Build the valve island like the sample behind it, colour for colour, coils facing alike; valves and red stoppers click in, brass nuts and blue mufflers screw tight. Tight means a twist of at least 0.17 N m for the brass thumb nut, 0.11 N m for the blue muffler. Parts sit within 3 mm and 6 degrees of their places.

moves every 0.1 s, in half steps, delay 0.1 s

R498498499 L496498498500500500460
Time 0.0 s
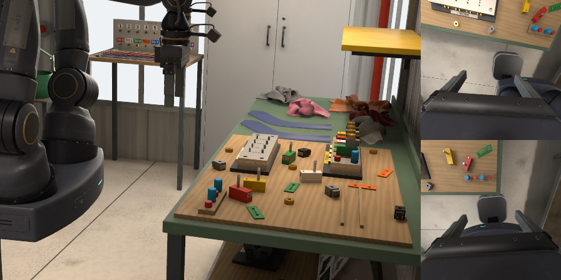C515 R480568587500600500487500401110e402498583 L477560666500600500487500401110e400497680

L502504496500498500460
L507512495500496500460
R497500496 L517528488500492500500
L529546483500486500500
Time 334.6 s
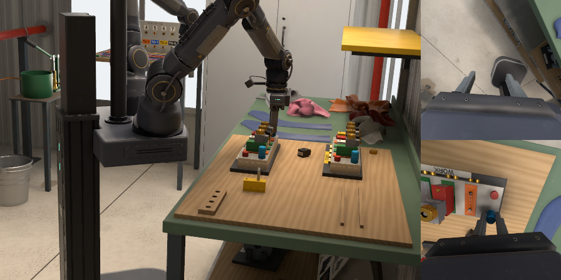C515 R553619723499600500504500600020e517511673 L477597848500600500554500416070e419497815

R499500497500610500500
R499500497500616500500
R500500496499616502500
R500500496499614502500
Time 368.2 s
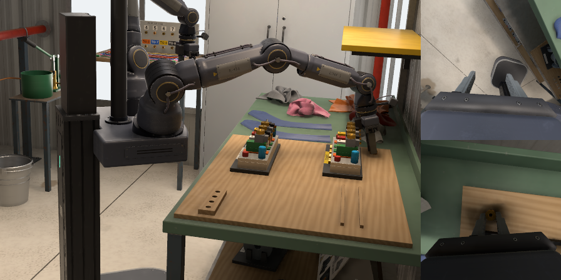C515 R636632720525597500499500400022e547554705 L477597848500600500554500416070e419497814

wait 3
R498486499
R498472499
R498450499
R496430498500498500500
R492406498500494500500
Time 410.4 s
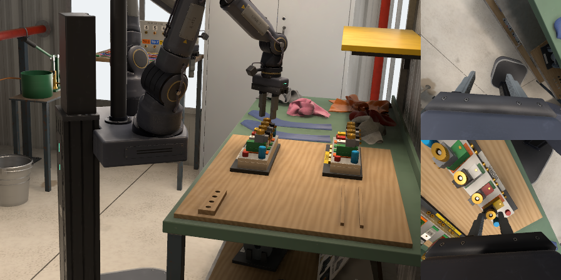C515 R547604711499600500428499569033e493496681 L477597848500600500554500416070e419497815

R505462543500442500500
R507472562500420500500
R509478576500404500500
R508480582500396500500
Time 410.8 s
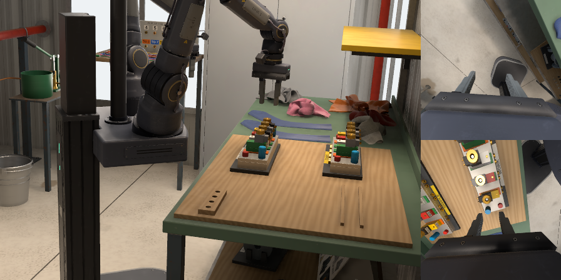C515 R548595718500600501409499541036e493496682 L477597848500600500554500416070e419497815

R509478588500388500500
R510478586501388498500
R509480583503390499500
R509480581502394501500
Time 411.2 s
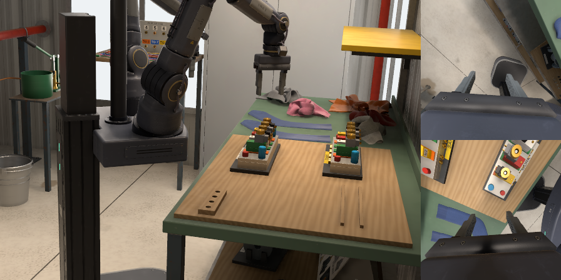C515 R550591736499600500405499467070e499498690 L477597848500600500554500416070e419497815

R508482573500402500500
R506484559501420498500
R506488546503438499500
R504490531502458501500
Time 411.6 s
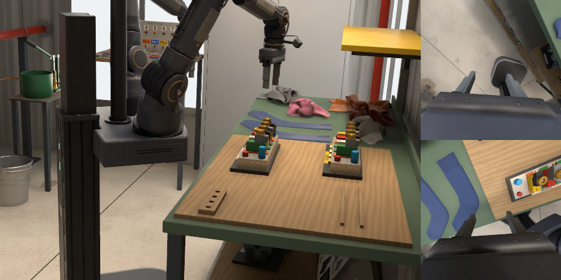C515 R552587754500600500457500410070e506501697 L477597848500600500554500416070e419497815

R502494519500476500500
R498496508500488500500
hold
hold
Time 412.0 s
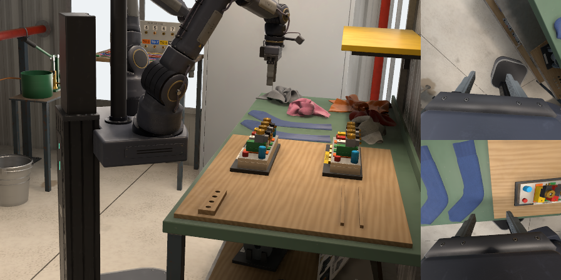C515 R553586759499600500478500402070e508503699 L477597848500600500554500416070e419497815

hold
hold
R499500497
R500500496
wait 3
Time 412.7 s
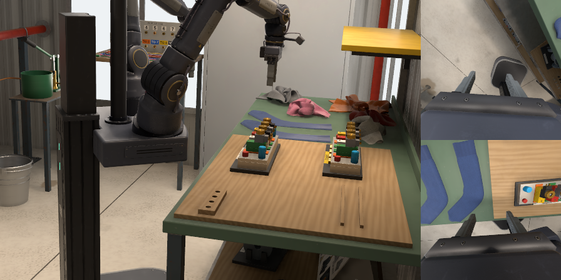C515 R553586759499600500478500402070e508503699 L477597848500600500554500416070e419497815

hold
hold
hold
hold
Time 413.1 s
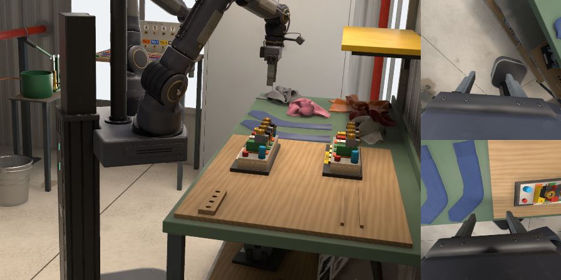C515 R553586759499600500478500402070e508503699 L477597848500600500554500416070e419497815

hold
hold
hold
hold
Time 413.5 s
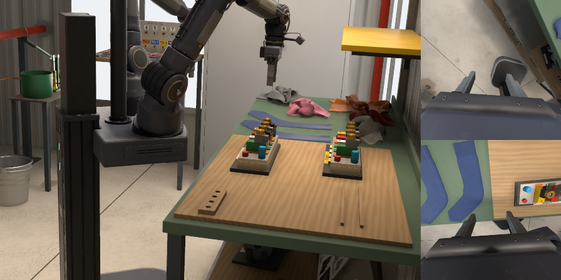C515 R553586759499600500478500402070e508503699 L477597848500600500554500416070e419497815

done
